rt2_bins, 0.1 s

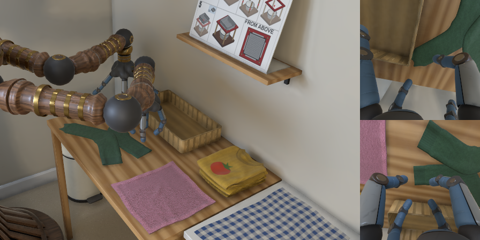R 643 -212 103, 0 -1 -100, 51 86 -1, 83, tips 0 -56 179, 46 0 179, 0 46 179, -46 0 179. L 691 104 104, 0 0 -100, -42 -91 1, 84, tips 0 58 179, 146 0 158, 0 -46 179, -141 0 162. Base. Camera 44 -1465 998, 45 73 -52, 87 -50 5

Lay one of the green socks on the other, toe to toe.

0 128 129 127 128 128 128 167 128 131 128 127 128 128 128 127 128 129 128 128 128 128 128 128 128 128 165 128 125 128 128 128 128 128 130 128 128 128 128 128 128 128
